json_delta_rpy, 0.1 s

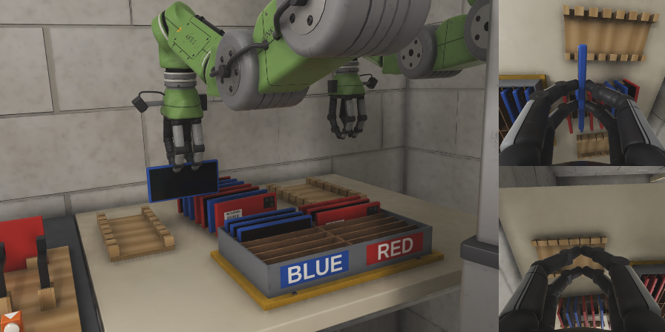R 472 -334 171, 0 0 -100, -98 22 0, 0, tips 18 -7 146, 18 6 146, -18 7 146, -18 -6 146. L 491 127 159, 11 -2 -99, 97 -22 11, 4, tips 18 10 146, 18 -10 146, -18 -10 146, -18 10 146. Base. Camera -255 531 317, 78 -59 -20, -61 -79 -4

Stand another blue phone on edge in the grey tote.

{"left": {"position": {"x": -21.7, "y": -5.5, "z": 0.3}, "rotation": {"roll": 0.1, "pitch": 0.2, "yaw": 0.0}, "grip": 0.00}}
